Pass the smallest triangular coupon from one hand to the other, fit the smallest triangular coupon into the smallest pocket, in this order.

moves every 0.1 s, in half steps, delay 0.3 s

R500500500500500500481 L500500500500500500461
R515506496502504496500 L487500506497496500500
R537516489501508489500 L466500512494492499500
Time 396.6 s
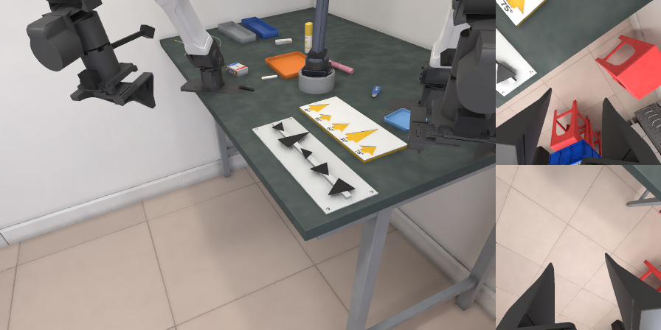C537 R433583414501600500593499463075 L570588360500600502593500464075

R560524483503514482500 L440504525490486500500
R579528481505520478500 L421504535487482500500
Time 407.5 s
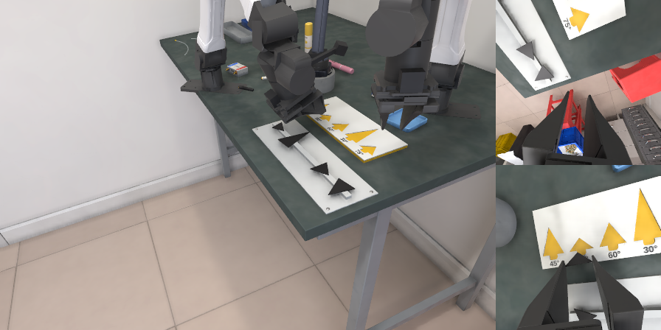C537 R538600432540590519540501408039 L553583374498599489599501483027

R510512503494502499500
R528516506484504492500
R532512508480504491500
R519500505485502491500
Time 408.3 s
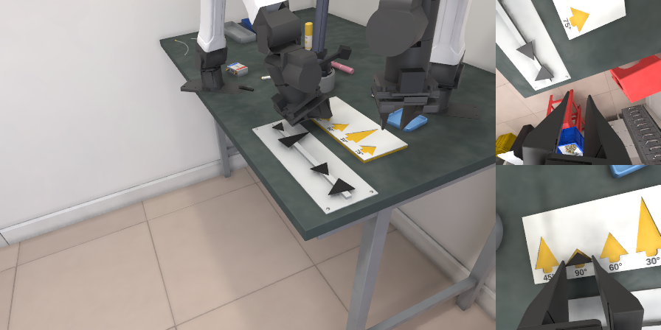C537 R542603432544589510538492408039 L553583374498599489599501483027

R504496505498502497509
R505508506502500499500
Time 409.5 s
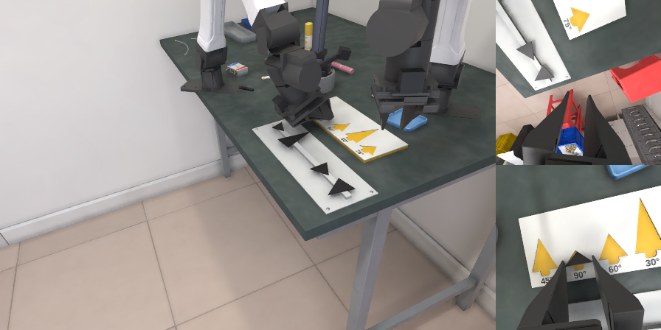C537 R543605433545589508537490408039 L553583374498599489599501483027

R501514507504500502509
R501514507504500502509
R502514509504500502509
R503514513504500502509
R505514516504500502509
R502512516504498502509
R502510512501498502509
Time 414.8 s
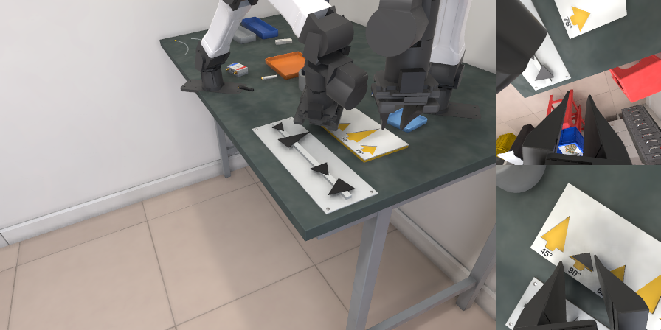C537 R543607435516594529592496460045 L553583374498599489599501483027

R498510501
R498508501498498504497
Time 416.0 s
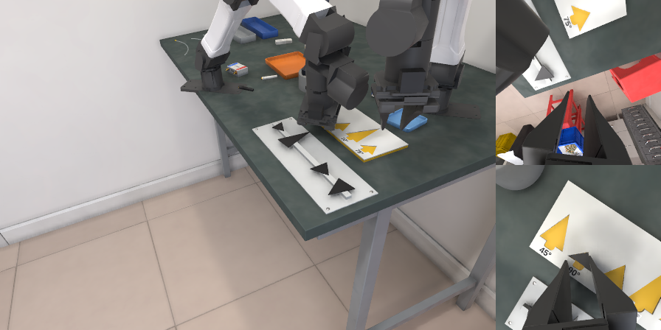C537 R543608435515595528592497461030 L553583374498599489599501483027

R456442476493500498500
R441428455488500494540
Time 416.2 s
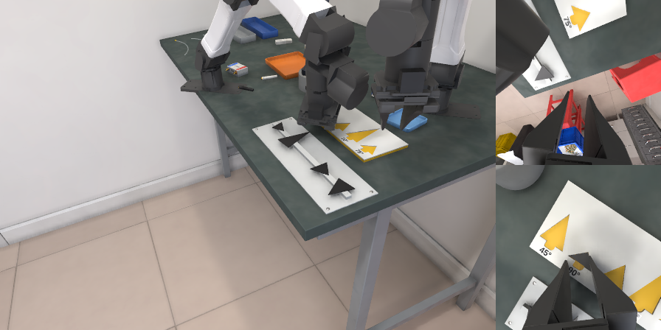C537 R542608435515595528592497461030 L553583374498599489599501483027

R430426441486500496540
R428432435485500497533
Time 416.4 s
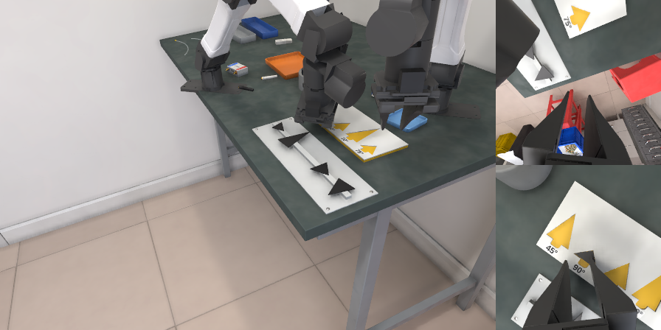C537 R540605435514595528592497462030 L553583374498599489599501483027

R425442435486500498500
R424450440486500498500
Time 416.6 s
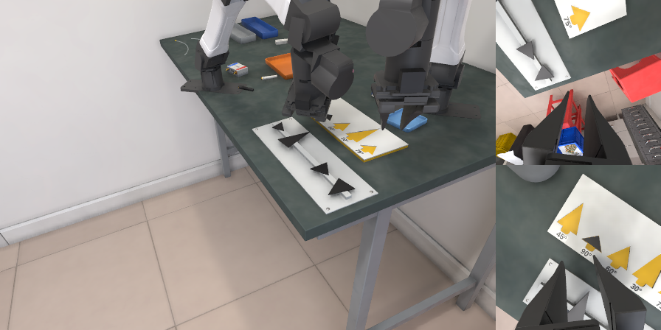C537 R533599430516595525592495462054 L553583374498599489599501483027

R430464448490500500500
R444480462
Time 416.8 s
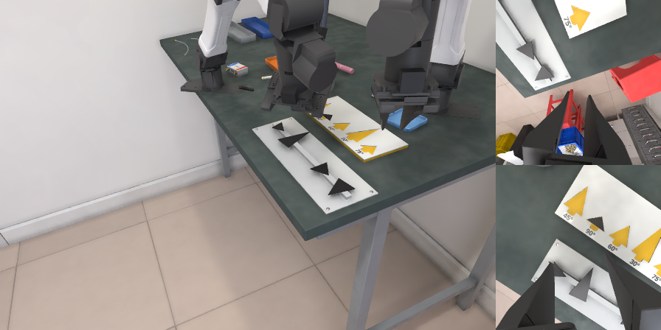C537 R526594424516596521592493462075 L553583374498599489599501483027

R466490476
hold
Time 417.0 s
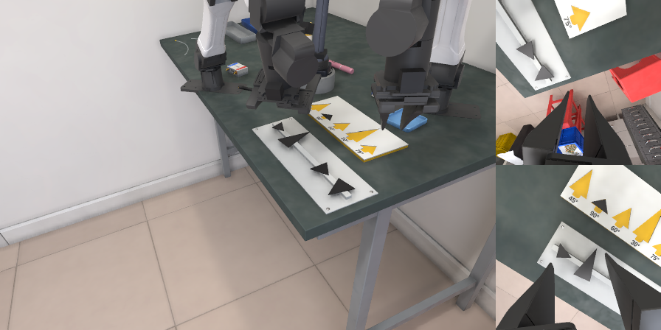C537 R519590418517597518592491462075 L553583374498599489599501483027

R490504500504500505500
hold
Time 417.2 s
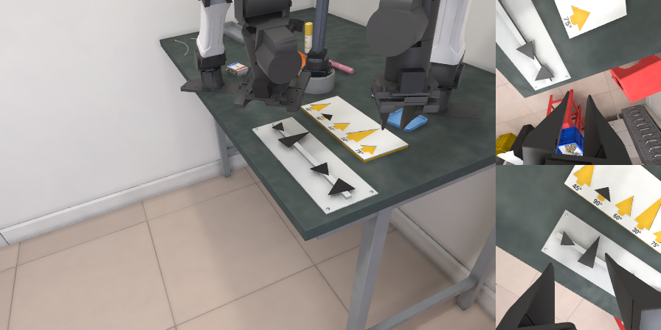C537 R514588415517597515592490462075 L553583374498599489599501483027

hold
hold
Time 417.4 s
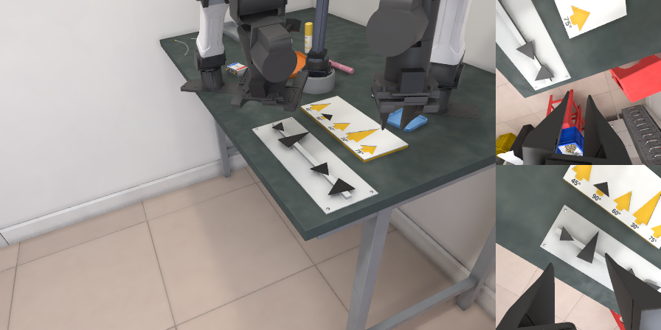C537 R514587414518597514592489462075 L553583374498599489599501483027

hold
hold
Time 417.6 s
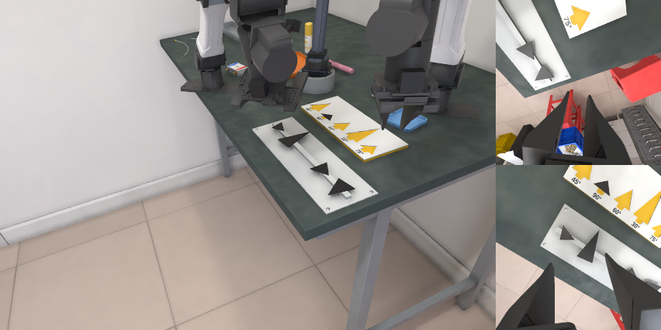C537 R514587414517598514592489462075 L553583374498599489599501483027

hold
hold
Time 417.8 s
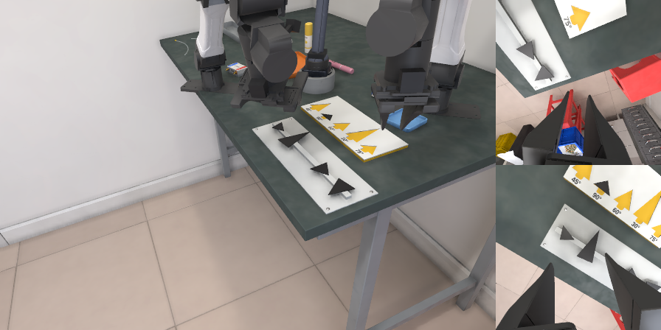C537 R514587413517598514592489462075 L553583374498599489599501483027

hold
hold
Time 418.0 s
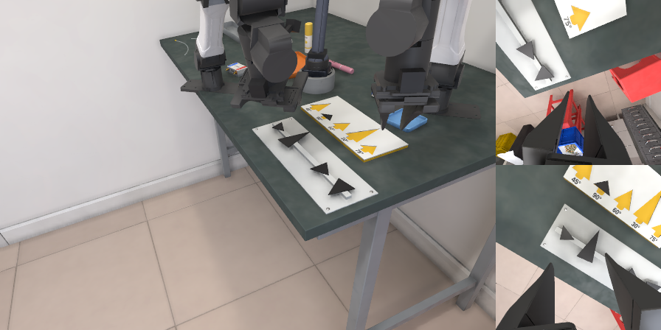C537 R514587413517598514592489462075 L553583374498599489599501483027

hold
hold
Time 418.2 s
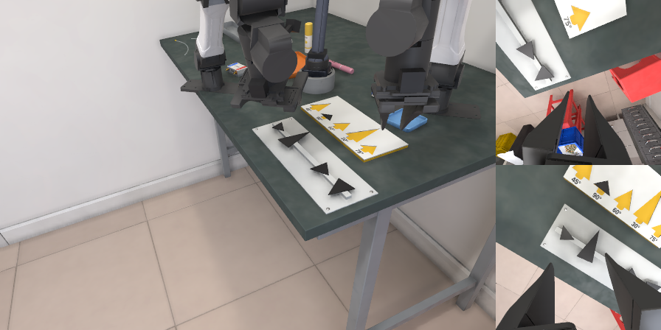C537 R514587413517598514592489462075 L553583374498599489599501483027

done
